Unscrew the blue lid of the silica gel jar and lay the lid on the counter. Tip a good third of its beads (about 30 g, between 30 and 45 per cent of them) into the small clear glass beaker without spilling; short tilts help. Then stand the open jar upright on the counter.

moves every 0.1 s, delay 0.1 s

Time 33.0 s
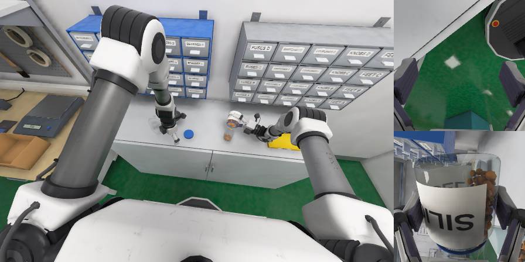C557 R557662374415496553506598516078e591592313 L464662340492600496566502425096e471533318

R500498502493500502500
R501498504486500505500
R501499504482500507500
R501502503482500507500
R501504503482500507500
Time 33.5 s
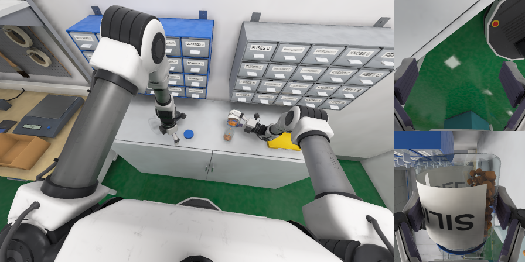C557 R557662376415500553499600497078e591591313 L464662340492600496566502425096e471533318

R501504504483500507500
R502505506483501507500
R503505506483501507500
R505504503484503508500
R508503500486506509500
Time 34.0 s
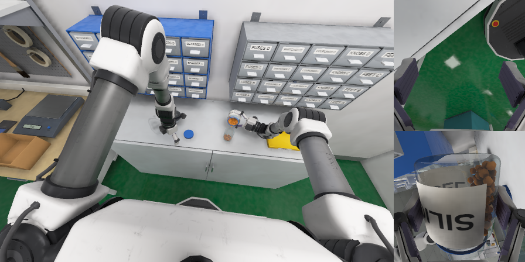C557 R559665379415505552485593467078e591593313 L464662340492600496566502425096e471533318

R510503499487508511500
R510503499488509511500
R510504498488509511500
R510504498487509511500
R510504498487509511500
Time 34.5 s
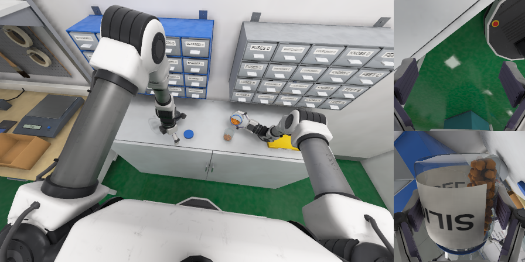C557 R564668379423503563463578450078e593595312 L464662340492600496566502425096e471533318

R509504499488509511500
R509505498488508511500
R509505498487508511500
R509504497487509512500
R509503497488509511500
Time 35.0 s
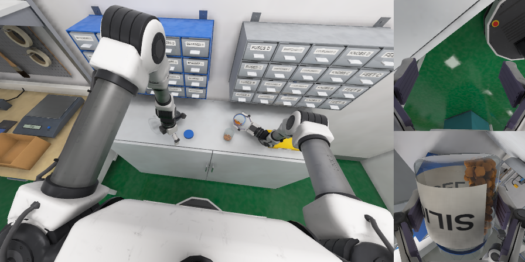C557 R569671378432504573440555442078e594595311 L464662340492600496566502425096e471533318

R510503497488509511500
R511503497487508511500
R510503497487508511500
R510503497487509511500
R509503498488509511500
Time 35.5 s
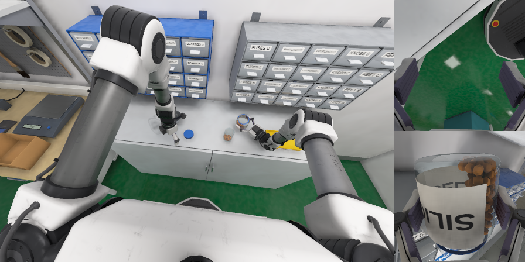C557 R575673377443509582423528443078e596592311 L464662340492600496566502425096e471533318

R509505498488508511500
R507508498488508511500
R506510498489508510500
R503512498493505506500
R501512498497502502500
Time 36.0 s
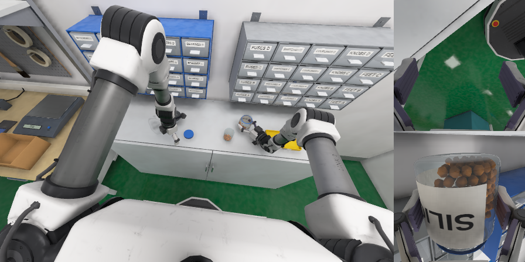C557 R580678377453516587412501452078e596593311 L464662340492600496566502425096e471533319

R500511498
R499509498
R499505499
hold
hold
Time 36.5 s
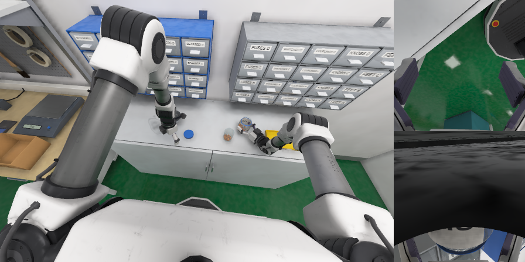C557 R580682377453517587412500452078e595597311 L464662340492600496566502425096e471533319

hold
hold
hold
R499500499500500500518
hold
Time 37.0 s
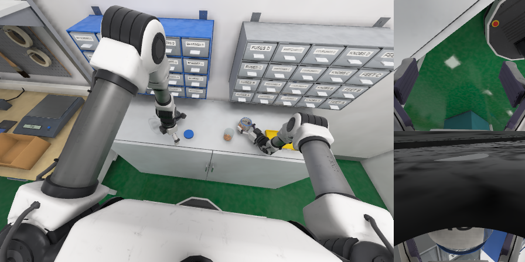C557 R580683377453517587412500452078e595597311 L464662341492600496566502425096e471533319

hold
hold
R502498494
R506497486
R511495477
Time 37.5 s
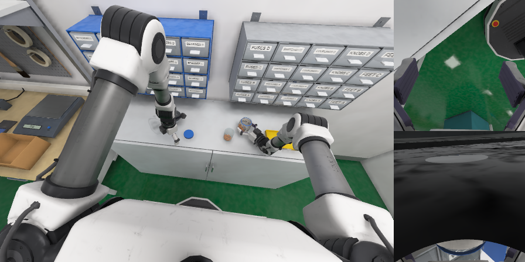C557 R581683375453517587412500452096e597597310 L464662340492600496566502425096e471533319

R515492471
R518488467
R519482465
R517477467
R513474472
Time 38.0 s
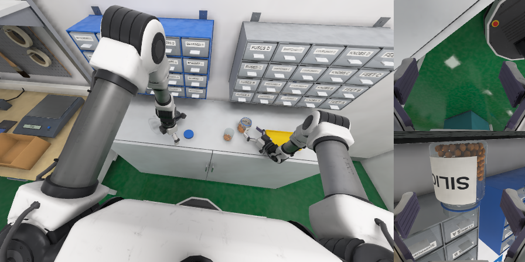C557 R589677360454518587412500453096e610588305 L464662340492600496566502425096e470533319

R508478481
R504487490
hold
hold
hold
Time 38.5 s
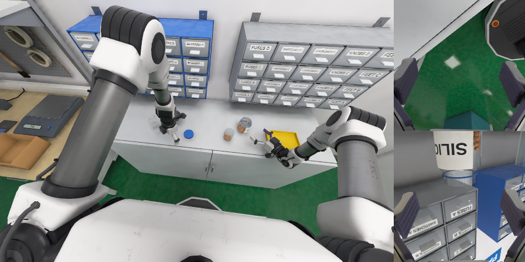C557 R592670354453517587412500453096e615582303 L464662341492600496566502425096e470533319

hold
R499498499
hold
hold
hold
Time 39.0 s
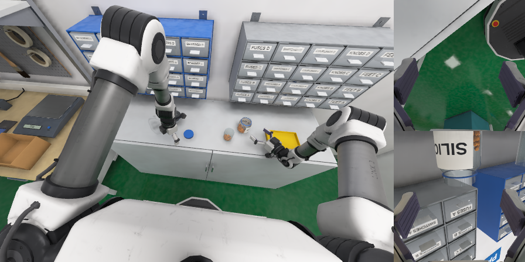C557 R592670354453517587412500452096e616582303 L464662341492600496566502425096e470533319

hold
hold
hold
hold
hold
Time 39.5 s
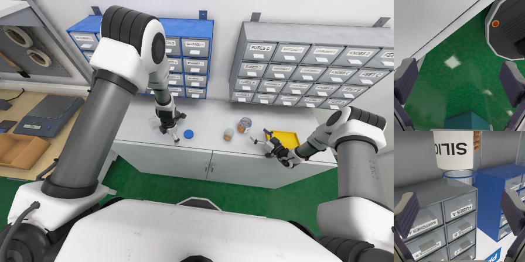C557 R592670354453517587412500452096e616582302 L464662341492600496566502425096e470533319

done
